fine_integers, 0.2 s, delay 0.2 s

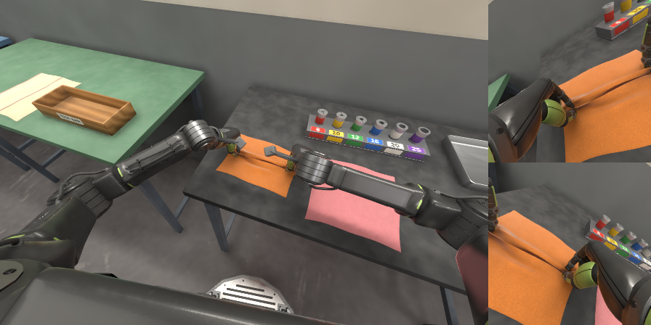R 506 -70 18, 14 15 -98, 98 -18 11, 0, tips 16 39 124, 17 53 124, 6 45 63, -10 43 56, -22 42 51. L 540 113 18, 7 -19 -98, -98 18 -11, 0, tips 15 -38 124, 17 -53 124, 6 -45 63, -10 -43 56, -22 -42 51. Base. Head 10 52. Camera 97 13 542, 61 10 -79, 17 -99 0
50571,-7047,1772,-23709,-19891,-3201,0,1585,3863,12388,1677,5295,12437,647,4480,6300,-1003,4321,5567,-2183,4168,5097,54010,11339,1833,19481,-23625,2955,0,1520,-3756,12394,1659,-5267,12449,637,-4488,6261,-1016,-4303,5596,-2209,-4199,5100,0,0,0,1671,9081

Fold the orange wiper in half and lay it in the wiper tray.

50657,-7026,2418,-23706,-19897,-3212,0,1585,4564,12184,1774,4792,12238,644,4486,6297,-1003,4321,5667,-2116,4090,5170,54099,11381,2460,19488,-23627,2950,0,1576,-4508,12186,1759,-4767,12249,632,-4490,6302,-1021,-4240,5572,-2170,-4204,5102,2,-11,-1,1671,9081
